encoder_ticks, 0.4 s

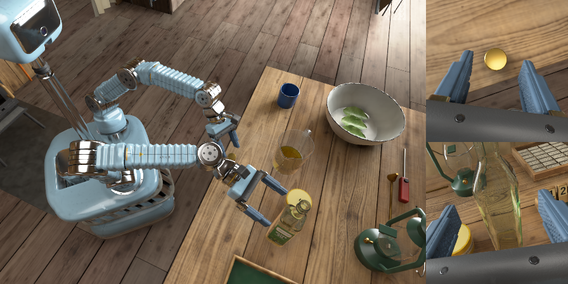R joints 5 -9 -12 99 -94 39 -99, 470 -609 191, 55 -79 -26, -82 -57 0, 94. L joints -55 52 -7 51 8 59 155, 478 -324 51, 18 -56 -81, -95 -31 0, 56. Torso joints 252. Camera 209 -764 869, 23 50 -84, 93 -37 3
2110,1951,1906,3170,973,2488,920,94,1423,2641,1967,2628,2134,2723,3807,56,252

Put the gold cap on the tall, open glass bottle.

2141,2026,1861,3099,971,2404,937,94,1426,2667,1968,2639,2138,2688,3802,56,252
